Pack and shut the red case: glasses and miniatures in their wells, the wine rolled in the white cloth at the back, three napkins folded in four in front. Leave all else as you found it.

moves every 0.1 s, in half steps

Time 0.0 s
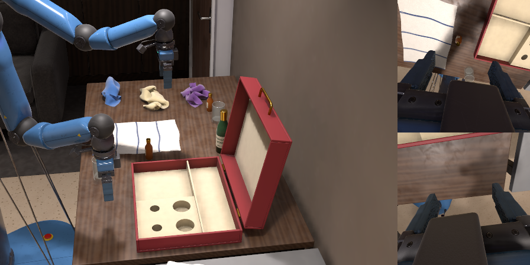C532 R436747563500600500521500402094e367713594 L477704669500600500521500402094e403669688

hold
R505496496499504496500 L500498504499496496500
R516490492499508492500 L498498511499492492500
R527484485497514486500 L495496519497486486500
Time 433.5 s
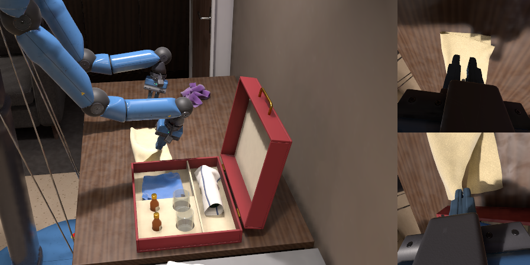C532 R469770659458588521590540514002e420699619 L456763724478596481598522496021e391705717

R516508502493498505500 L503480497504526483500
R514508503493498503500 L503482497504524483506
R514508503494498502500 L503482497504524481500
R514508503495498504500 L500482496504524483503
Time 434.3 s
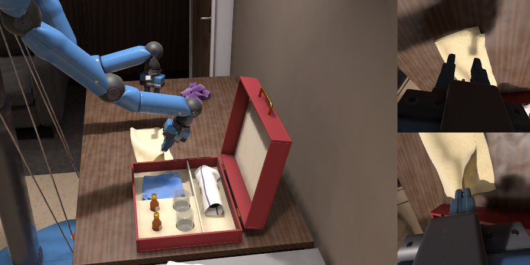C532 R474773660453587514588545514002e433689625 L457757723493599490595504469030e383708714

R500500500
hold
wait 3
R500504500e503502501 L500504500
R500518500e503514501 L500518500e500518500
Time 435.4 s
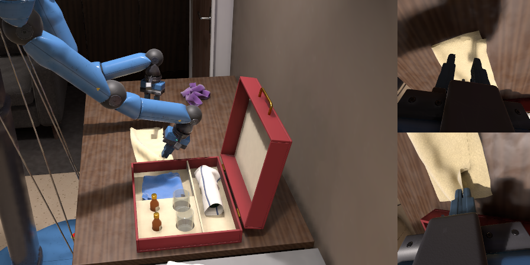C532 R474781660453587514588545514002e434696626 L457765723492599490595504469030e383717714

Re497520499 L500512500e500518500
R498500501500500500500 Le500504500
R498498501
hold
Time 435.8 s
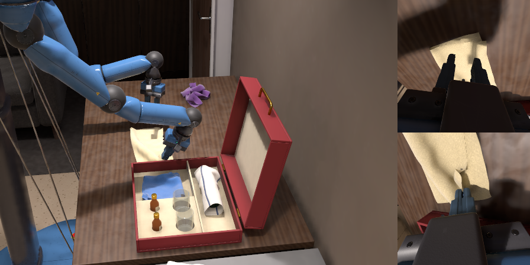C532 R474783660453587514588545514002e433699625 L457767723493599490595504469030e383719714

hold
L500500500
R500500500500500500515
R502500499
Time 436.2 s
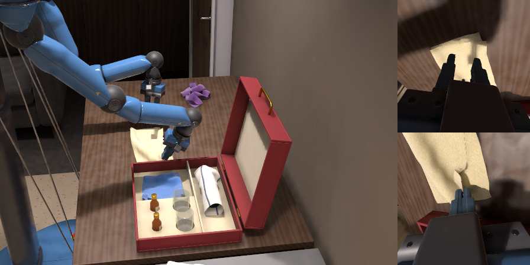C532 R474783660453587514588545514002e433699625 L457768723492599490595504469030e383719714

R504500500
hold
hold
hold
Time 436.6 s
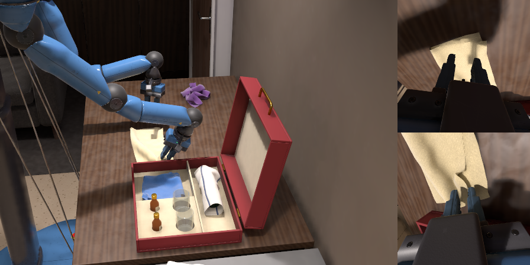C532 R474784660453587514588545514017e434698626 L457768723492599490595504469030e383719714

R500498500
hold
hold
R502498499
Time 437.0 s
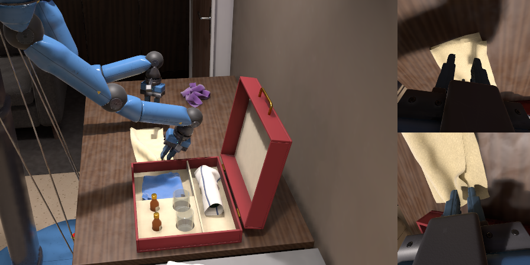C532 R474783660453587514588545514017e434698626 L457768723492599490595504469030e383719714

R510490498499500496500
R523480498498498490500
R526466496497498482500
R523454493495496476503
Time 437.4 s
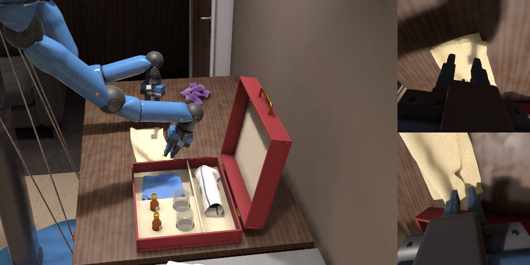C532 R479779660460591513591539514017e431701625 L457768723492599490595504469030e383719714

R509450490496492474500
R492452486501490474506
R478458476504488477500
R467460470505484479503
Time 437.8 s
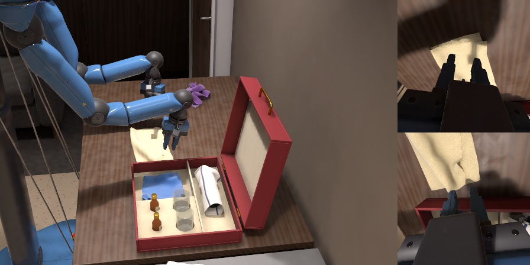C532 R478768657478597510596520520023e417711620 L457768723492599490595504469030e383719714

R462462470505484479500
R462464470505484479504
R462466470505482479500
R461468470505482481500
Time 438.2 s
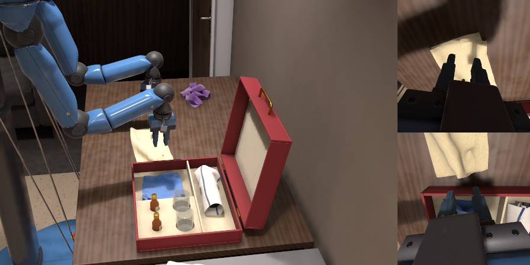C532 R470760650493599512594503533030e402718613 L457768723492599490595504469030e383719714

R454478471505484485500
R448488471503486492503
R446496472502488495500
R444500472502488495500
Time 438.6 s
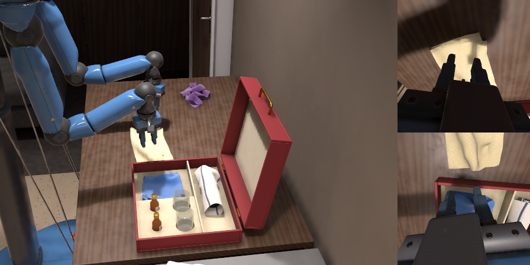C532 R459757644500599515590494543033e388721607 L457768723492599490595504469030e383719714

R444500472502488495500
R444500472502488495503
R442500473502488495500
R445500474502488495500
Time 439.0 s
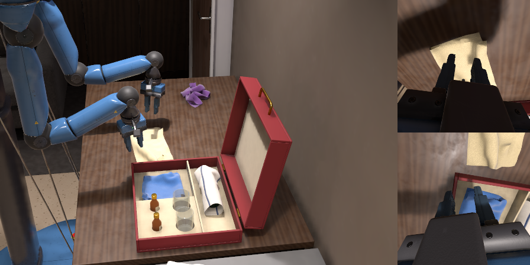C532 R448757638502599517586490550036e373722602 L457768723492599490595504469030e383719714

R458500480503490497500
R471500486501492497500
R484500493
hold
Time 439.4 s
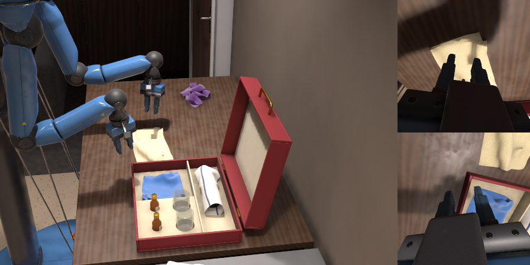C532 R440757634504598518582486555036e365721599 L457767723493599490595504469030e383719714

hold
hold
R497502510500506500500 L498498507501508497500
R495502521499510503503 L499498513501516497503
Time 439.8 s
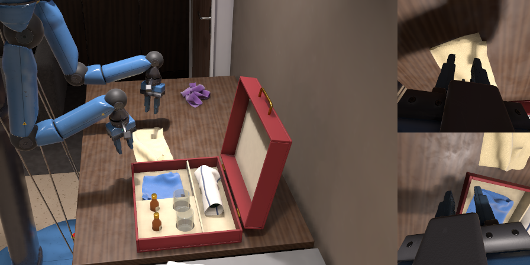C532 R440757635504598518582486555036e365721599 L457768723493599490595504469030e383719714

R494502534499514503500 L498496522501524497500
R495502543498518501500 L498496529503532497506
R496502545498520501500 L498496529503534497500
R494502545499520503500 L500496528503534497500
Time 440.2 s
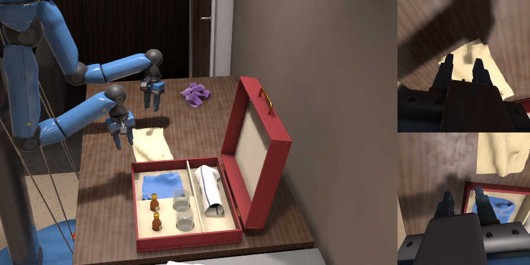C532 R439758644505599516589488543039e368721598 L456767729493600493585502447036e383719715

R491502544499520503500 L500496528502534495500
R493502543499520503500 L498496529500534496504
R494502545499518503503 L498496529503534497500
R494502545499518503500 L500496528503534497500
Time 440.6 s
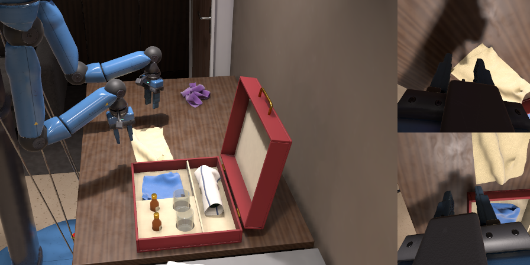C532 R437758652506599514595490531039e372722600 L456766734495600496571500429040e383719716

R494502545499520503500 L499496530502534495500
R493504543499520503504 L499496530502532495504
R491502544499520503500 L498496529503532497500
R492502546499520503500 L498494529503534497500
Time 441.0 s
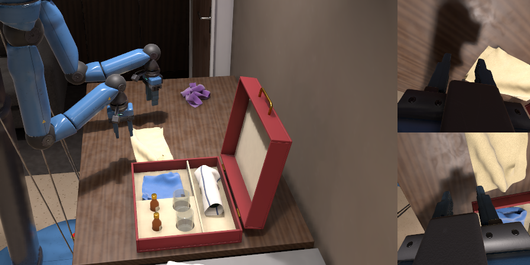C532 R436759662506599511598492516043e377722603 L456765741498600498550500414044e382719717

R495504547499520503500 L498496529503534497500
R496508551499520503500 L498498529501534497500
R498514556497520503500 L498500529499534498500
R500520562496522501500 L498502529499534498503
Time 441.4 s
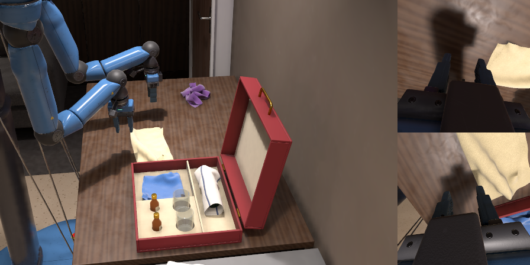C532 R435761675505600508600495499043e383722610 L456765748500600500523500403044e382719719

R501522564498524501500 L497502531502534499500
R500522566499524503500 L497502531502534499500
R502522566496524501500 L497502531500534500500
R502522566496524501500 L496502529500534500500
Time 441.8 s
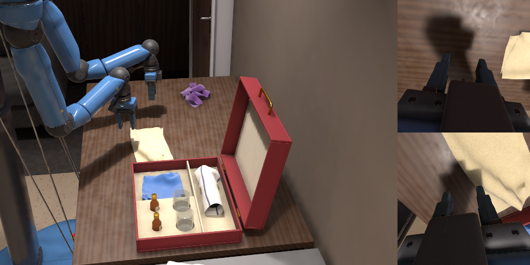C532 R435766689506600504598495480043e389720621 L455765755500600500496500400047e383718721

R502522566498524501500 L496504529500534500500
R500522566498524501500 L497504531500534500500
R500522566499524503500 L497502531500532500500
R502522566499524503500 L496502529502532499500
